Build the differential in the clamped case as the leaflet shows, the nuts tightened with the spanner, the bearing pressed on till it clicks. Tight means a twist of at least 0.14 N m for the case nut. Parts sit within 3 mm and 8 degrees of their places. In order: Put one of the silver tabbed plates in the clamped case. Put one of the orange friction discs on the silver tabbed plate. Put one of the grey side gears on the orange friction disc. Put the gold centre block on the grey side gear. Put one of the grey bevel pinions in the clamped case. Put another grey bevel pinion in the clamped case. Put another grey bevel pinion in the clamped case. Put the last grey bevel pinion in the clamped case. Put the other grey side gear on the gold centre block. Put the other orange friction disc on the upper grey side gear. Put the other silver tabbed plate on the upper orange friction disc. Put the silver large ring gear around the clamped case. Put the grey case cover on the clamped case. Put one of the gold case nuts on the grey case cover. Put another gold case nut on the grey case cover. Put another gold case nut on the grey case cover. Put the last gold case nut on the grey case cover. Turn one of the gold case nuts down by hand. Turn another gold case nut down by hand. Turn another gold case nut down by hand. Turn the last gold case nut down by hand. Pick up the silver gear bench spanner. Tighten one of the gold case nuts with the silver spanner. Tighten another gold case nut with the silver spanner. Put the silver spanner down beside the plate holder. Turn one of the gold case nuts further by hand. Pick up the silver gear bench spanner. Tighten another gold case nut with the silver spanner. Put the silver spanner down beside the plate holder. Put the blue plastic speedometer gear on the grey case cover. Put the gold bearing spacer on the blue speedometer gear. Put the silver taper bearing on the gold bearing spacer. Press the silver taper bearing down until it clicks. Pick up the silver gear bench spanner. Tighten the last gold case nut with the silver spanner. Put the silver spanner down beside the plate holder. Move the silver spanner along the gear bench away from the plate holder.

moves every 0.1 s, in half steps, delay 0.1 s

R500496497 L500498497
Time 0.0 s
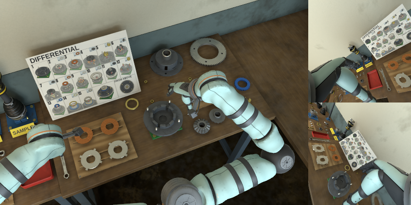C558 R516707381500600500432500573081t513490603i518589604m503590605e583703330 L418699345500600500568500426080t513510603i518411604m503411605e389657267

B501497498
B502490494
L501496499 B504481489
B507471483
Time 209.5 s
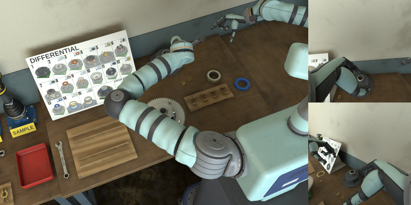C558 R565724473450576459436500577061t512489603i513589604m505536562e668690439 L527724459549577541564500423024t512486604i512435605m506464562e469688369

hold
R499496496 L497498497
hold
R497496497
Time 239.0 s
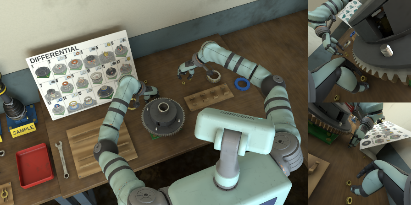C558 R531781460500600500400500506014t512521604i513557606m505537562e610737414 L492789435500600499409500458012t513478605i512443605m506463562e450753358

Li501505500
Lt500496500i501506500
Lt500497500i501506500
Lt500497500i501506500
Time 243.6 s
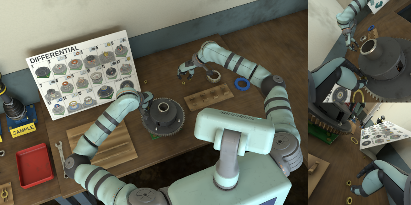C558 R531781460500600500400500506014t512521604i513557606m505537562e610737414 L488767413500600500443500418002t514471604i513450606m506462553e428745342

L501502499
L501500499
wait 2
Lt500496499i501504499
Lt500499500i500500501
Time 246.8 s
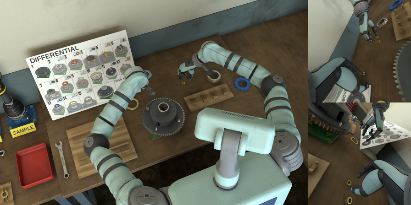C558 R531781460500600500400500506014t512521604i513557606m505537562e610737414 L486771448487599504465499406012t513478604i512443606m505464562e447742361

L502552584507480510500
L502540562505486509500
L502526538505492509500
L499512517504496504500
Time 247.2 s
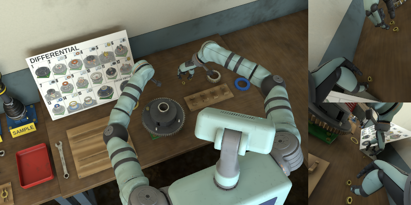C558 R531781460500600500400500506014t512521604i513557606m505537562e610737414 L486781462480598504475499403012t513478604i512443606m505464562e462741369

hold
hold
hold
hold
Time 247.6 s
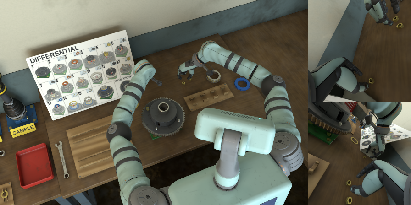C558 R531781460500600500400500506014t512521604i513557606m505537562e610737414 L486781463480598505476500403012t513478604i512443606m505464562e463741369

L500508497t500501500
L499518496
L497524494
L497524494
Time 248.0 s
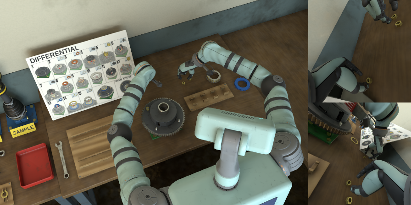C558 R531781460500600500400500506014t512521604i513557606m505537562e610737414 L486785463480598505476500403012t513479604i512443606m505464562e463743369

L499520496
L499514496500502500500
L500506497
hold
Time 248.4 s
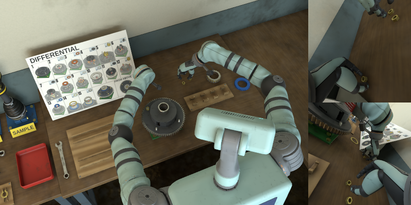C558 R531781460500600500400500506014t512521604i513557606m505537562e610737414 L485789463480598505475500403012t513479604i512443606m505464562e464744368

Li501499499
hold
Lt500497500i501505500
Lt500495500i500503500
Li500504500
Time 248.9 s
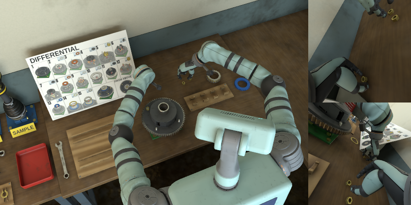C558 R531781460500600500400500506014t512521604i513557606m505537562e610737414 L486789463480598505475500403010t513477604i513444606m505464562e464744368

Lt500496500i500506500
Lt500496500
Lt500496500i501507500
Lt500496500i501508499
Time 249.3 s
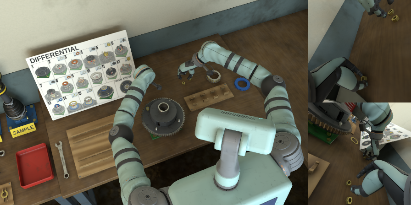C558 R531781460500600500400500506014t512521604i513557606m505537562e610737414 L486788463480598505475500403003t513472604i513447606m505464562e464744368

Lt499496500i501509499
Lt500498499i501506498
Lt501493498i502509497m500500498
Lt501491497i502510496m500500497
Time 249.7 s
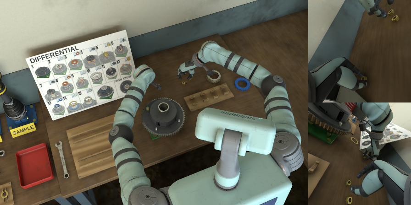C558 R531781460500600500400500506014t512521604i513557606m505537562e610737414 L486788463480598505475500403002t513472605i513450606m505464562e464744368

Lt501490497i502510497
Lm500500497
Lt501491497
Lm500500497
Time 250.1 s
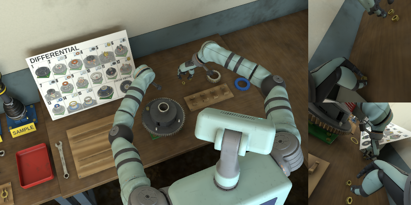C558 R531781460500600500400500506014t512521604i513557606m505537562e610737414 L485788463480598505475500403001t513471604i514450606m505464558e464744368

L500498494
L500488494500500500500
L499476490500502500500m500500498
L503460470500516500500t501494499i500508498
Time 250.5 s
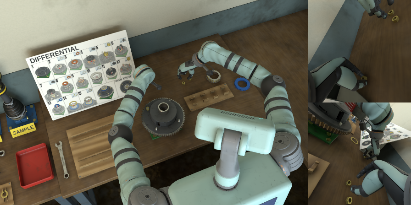C558 R531781460500600500400500506014t512521604i513557606m505537562e610737414 L486786463480598505474500403001t513471604i514450606m505464556e463744368

L506452446500530500500t501496499i500506498m500499499
L508444425500542500500t501495499m500499501
L510440413500550500500t501493498i501506498
L512438409499554499500t501492498i501507498m500500501
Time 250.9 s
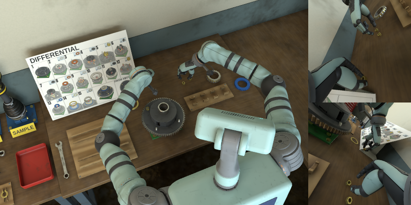C558 R531781460500600500400500506014t512521604i513557606m505537562e610737414 L488775449482598512447501415002t513472605i513450606m505463555e448745360

L512438409499556499500i501508498
L512436409499556499500t501491497i501509497m500500499
L512436409497556500500t501491497i501510497m500500498
L512436409497556500500
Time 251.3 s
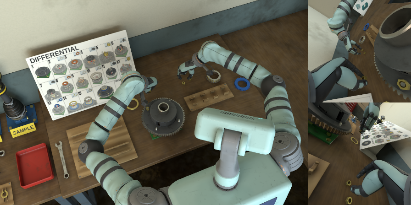C558 R531781460500600500400500506014t512521604i513557606m505537562e610737414 L491762429488598518418500443002t513471604i513450606m505463555e436742353

L512436409497556500500m500500498
L514438407496556498500
L514446407497556497500
L512470403499560499500
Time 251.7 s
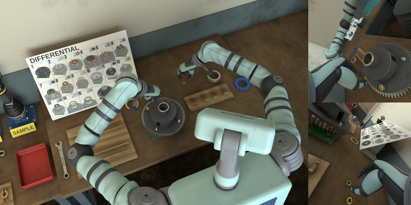C558 R531781460500600500400500506014t512521604i513557606m505537562e610737414 L494750410496598521402500482002t513471604i513450606m505463553e430736347

L514500402497560500500
L512534411497554500500
L511556428497544500500
L507554456497528500500
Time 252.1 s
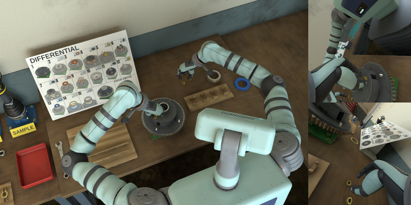C558 R531781460500600500400500506014t512521604i513557606m505537562e610737414 L497756391504598521402500521002t513471604i513450606m505463553e426741341

L502540482
L502520493t501493498i501509497
L501504499500500500500t501495499i501506498m500500501
Lm500500502
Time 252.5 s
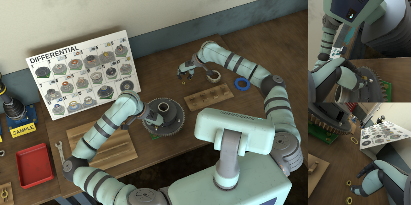C558 R531781460500600500400500506014t512521604i513557606m505537562e610737414 L497762389505598520403500525002t514472605i513450606m505463553e427744340

L500496497m500500503
Li501505499
hold
hold
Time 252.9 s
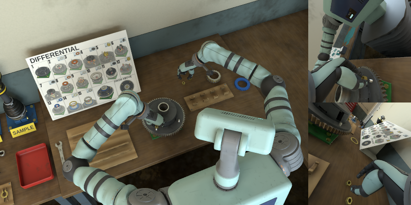C558 R531781460500600500400500506014t512521604i513557606m505537562e610737414 L497762389505598520403500525002t514471605i513450606m505463556e427744340

hold
L500506500
L499514501
L497514500
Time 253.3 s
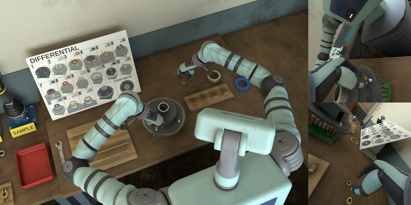C558 R531781460500600500400500506014t512521604i513557606m505537562e610737414 L497764389505598520403500525002t514471605i513450606m505463556e427746339

L499510499
L500508497
L501508499
L501506499
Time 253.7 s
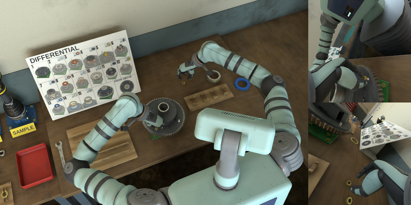C558 R531781460500600500400500506014t512521604i513557606m505537562e610737414 L497767390505598520403500525002t514471605i513450606m505463556e427747339

L500504497
L500502497
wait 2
Lt500497499i500503499
Lt500499500i500499500
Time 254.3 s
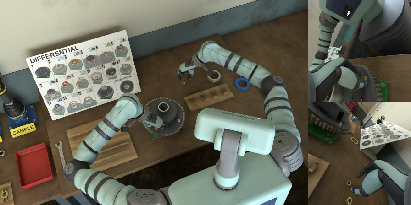C558 R531781460500600500400500506014t512521604i513557606m505537562e610737414 L496768390505598520403500525004t513473605i513449606m505463556e427748338

Lt500501500
Lt500502500i500498500
Lt500502500i500498500
Lt500503500i499497500
Lt500506500i500493500m500500502
Lt500504499i500495499m500501503
Li500497499m500501504
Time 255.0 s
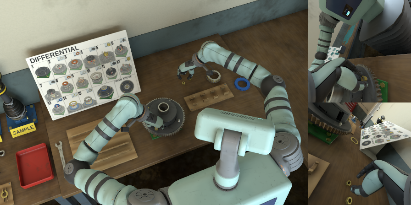C558 R531781460500600500400500506014t512521604i513557606m505537562e610737414 L497768390505598520403500525012t513478605i513443606m505463558e427748338

Lm500501503
Li499500500m500500502
Li500501500m500500502
Li500501500
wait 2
R500496497500494500500 L499482496t499496501i500505500
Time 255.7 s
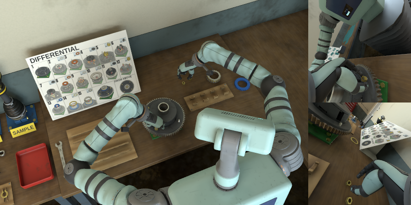C558 R531781460500600500400500506014t512521604i513557606m505537562e610737414 L497768390505598520403500525012t513478604i513443605m506464562e427748338

R499496496500486500500 L497466494t499491501
R497496494500478500500 L491444487500498500500t499496500i500506500
R496496493500472500500 L477434477500494500500t500494500i500505500
R496496493501474501500 L448456463497486500500t501495499i501505499e463472453
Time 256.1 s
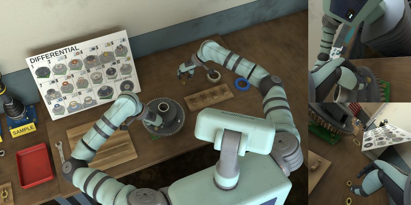C558 R530781460500600500400500493014t512521604i513557606m505537562e606737414 L495759388505598520403500524004t512473605i513449606m506464562e424740337

R499496493500482500500 L423486450497478500500t500498500i500502500e454490415
L412502447497474500500t500499500i500501500
R500496497501498499500 L415504450496474501500
L438504461496480501500
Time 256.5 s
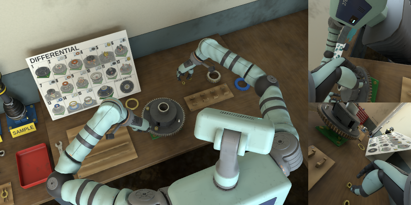C558 R530781459500600500402500482014t512521604i513557606m505537562e604738415 L478756378502598519400501507000t513470605i513452605m506464562e414737316

L462502475496488501500
L482500489
hold
L500498497500500500500
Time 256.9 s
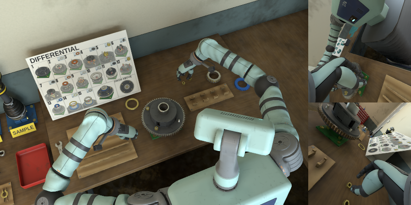C558 R530781459500600500402500482014t512521604i513557606m505537562e604738415 L471757374500599517400500500000t513469605i513452605m506464562e413735309

hold
hold
hold
hold
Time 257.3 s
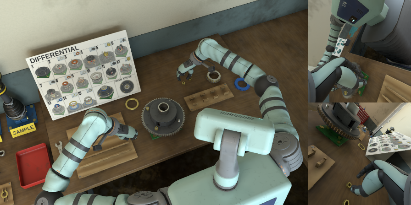C558 R530781459500600500402500482014t512521604i513557606m505537562e604738415 L471757373500599517400500500000t513469605i513452605m506464562e412735309

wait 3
R503498497
hold
hold
R501496499
hold
R501502499
R503514497500498500500
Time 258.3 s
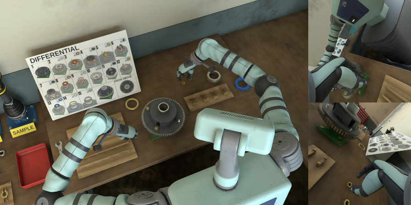C558 R530781459500600500402500482014t512521604i513557606m505537562e604738415 L471757373500599517400500500000t513469605i513452605m506464562e412735309

R503522497
R503524497500498500500
R501522499500498500500
R500518497
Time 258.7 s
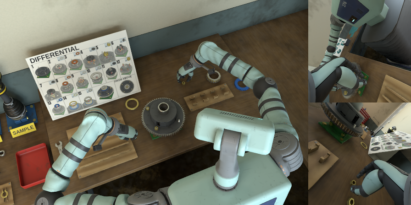C558 R530787459500600500402500480014t512521604i513557606m505537562e603741414 L471757373500599517400500500000t513469605i513452605m506464562e412735309

R502512496
hold
hold
Rt500502501i500496500
Rt500504501i500494500
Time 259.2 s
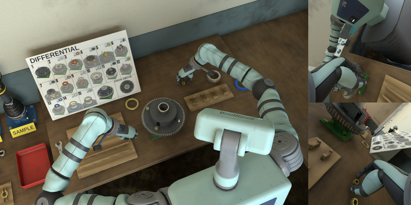C558 R530789459500600500402500480014t512521604i513557606m505537562e603742414 L471757373500599517400500500000t513469605i513452605m506464562e412735309

Rt500505500i500494500
Rt500506500i500493500
Rt500506500i501493500
Rt500505500i501493500
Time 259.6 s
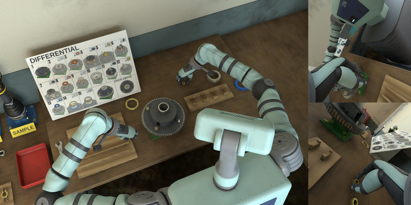C558 R530789459500600500402500480005t512526605i513551606m505537562e603742414 L471757373500599517400500500000t513469605i513452605m506464562e412735309

Rt501503499i501495498
Rt501507498i501492497m500500499
R501498499t501510497i502490496m500500497
Rt501510497
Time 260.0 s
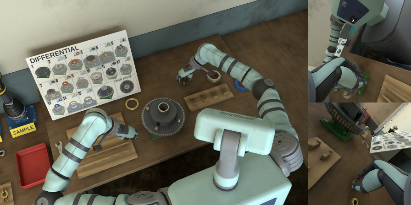C558 R530789459500600500402500480003t513527605i513548606m505537562e603742414 L471757373500599517400500500000t513469605i513452605m506464562e412735309

Rt501511497i502490497m500500497
Rt501510497m500500497
hold
R501496499
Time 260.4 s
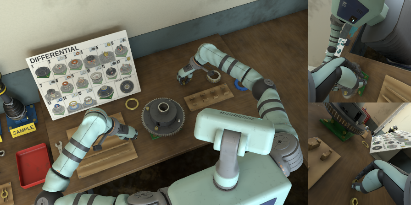C558 R530789459500600500402500480003t513527605i514548606m505537558e603742414 L471757373500599517400500500000t513469605i513452605m506464562e412735309

R501486499m500500498
R499474493
R493462477501506501500
R484454461501514501500m500500498
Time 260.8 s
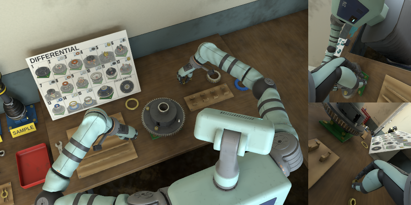C558 R530785458500600500402500481003t513528605i514548606m505537556e605740414 L471757373500599517400500500000t513469605i513452605m506464562e412735309

R473448443500520500500
R466442432499522501500
R462438424499524501500m500501498e517458504
R462438424499526501500
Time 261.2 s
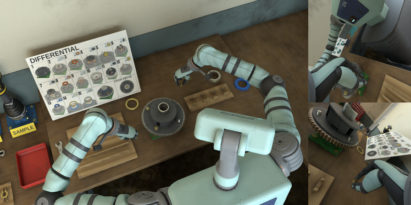C558 R523774446500600501400500496003t513528605i514548606m505537554e611733415 L471757373500599517400500500000t513469605i513452605m506464562e413735309

R462436424499526501500
R463440423497526500500
R464452427497526500500
R467468433500524500500
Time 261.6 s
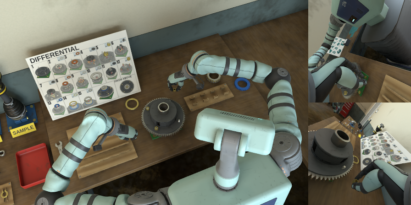C558 R515762429500600500401500516003t513528605i514548606m505538553e610723416 L471757373500599517400500500000t513469605i513452605m506464562e413735309

R480494456500516500500
R494516481
R502516496t502510497
hold
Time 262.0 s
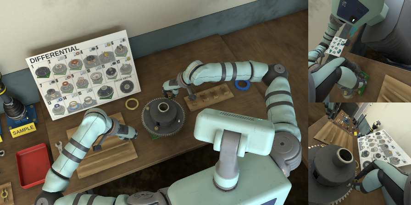C558 R511762422500600500403500526003t513528605i514548606m505538552e607722416 L470757373500599517400500500000t513469605i513452605m506464562e413735309

hold
hold
R500496497
hold
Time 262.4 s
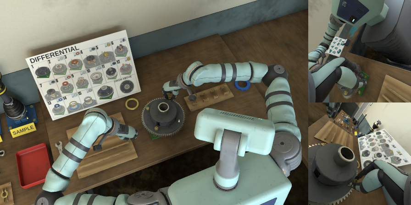C558 R511762422500600500403500525003t513528605i514548606m505538552e607722416 L471757373500599517400500500000t513469605i513452605m506464562e413735309

hold
hold
R503506500
R503514500
